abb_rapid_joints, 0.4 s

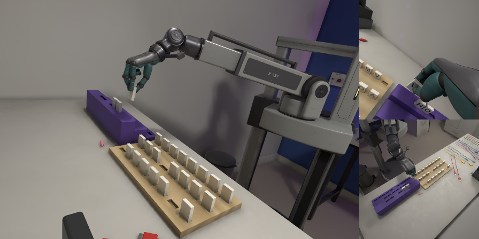R joints 45 99 132 28 -57 -33, 632 -445 1018, 22 -1 -97, 93 -29 22, 5, tips 16 38 121, 23 59 122, 6 56 122, -8 28 64, -17 31 56. Torso joints 596. Base. Camera 1192 92 1200, -81 -49 -33, -56 81 17
MoveAbsJ [44.6,98.6,131.8,27.9,-56.7,-33.1], vmax, fine, tool0;
g_MoveTo 5.1;
Set_thumb [16.2,37.7,121.3];
Set_index [22.6,59.2,122.2];
Set_middle [6.3,56.5,122.5];
Set_ring [-7.7,28.2,64.2];
Set_little [-16.6,30.6,55.9];
Set_torso [596.3];
Set_base [0.0,0.0,0.0];

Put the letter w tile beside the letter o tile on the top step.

MoveAbsJ [54.4,98.8,184.4,40.1,-59.2,-44.8], vmax, fine, tool0;
g_MoveTo 0.0;
Set_thumb [16.6,52.8,115.2];
Set_index [21.9,53.6,121.1];
Set_middle [5.4,47.2,118.1];
Set_ring [-7.9,28.3,62.6];
Set_little [-16.1,30.5,56.7];
